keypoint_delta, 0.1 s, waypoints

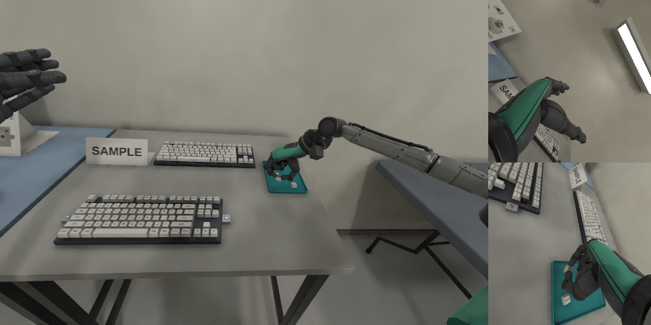R 140 384 473, 2 100 -1, -90 2 43, 4, tips 18 33 106, 18 59 108, 6 44 65, -9 41 58, -21 41 52. L -285 71 316, 73 -17 66, 68 6 -73, 96, tips 15 12 123, 21 -106 124, 4 -106 125, -13 -107 122, -28 -104 102. Camera 1247, 5 57 82, 100 -8 0

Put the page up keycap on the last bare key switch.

R402476438496501506501500493t500504498i501496497m500500500r499501499l500500500 L500500500
